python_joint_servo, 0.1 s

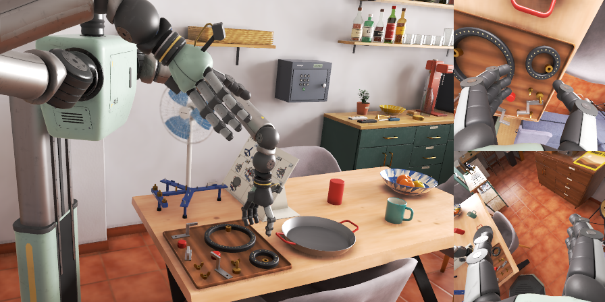R joints 52 105 -16 131 -65 4 -130, 497 -412 641, 79 9 -60, -4 -98 -19, 126, tips 0 -75 145, 23 74 147, 0 74 147, -23 74 147. L joints 78 23 -108 75 -64 -5 -88, 562 150 125, 1 0 -100, 64 -76 1, 73, tips 0 51 145, 23 -39 147, 0 -39 147, -23 -39 147. Torso joints 886. Base. Camera 538 -1171 789, -7 95 -29, 99 10 6
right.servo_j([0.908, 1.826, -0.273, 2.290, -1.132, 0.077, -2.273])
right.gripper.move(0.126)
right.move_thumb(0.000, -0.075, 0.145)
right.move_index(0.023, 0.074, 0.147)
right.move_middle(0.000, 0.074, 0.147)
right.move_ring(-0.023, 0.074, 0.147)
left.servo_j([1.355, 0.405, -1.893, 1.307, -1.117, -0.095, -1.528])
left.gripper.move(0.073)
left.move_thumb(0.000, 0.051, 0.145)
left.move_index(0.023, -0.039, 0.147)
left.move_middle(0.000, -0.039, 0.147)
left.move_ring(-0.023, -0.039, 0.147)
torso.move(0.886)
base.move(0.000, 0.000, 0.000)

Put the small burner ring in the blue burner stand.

left.servo_j([1.342, 0.402, -1.899, 1.291, -1.103, -0.098, -1.539])
left.gripper.move(0.053)
left.move_thumb(0.000, 0.041, 0.145)
left.move_index(0.023, -0.027, 0.147)
left.move_middle(0.000, -0.027, 0.147)
left.move_ring(-0.023, -0.027, 0.147)
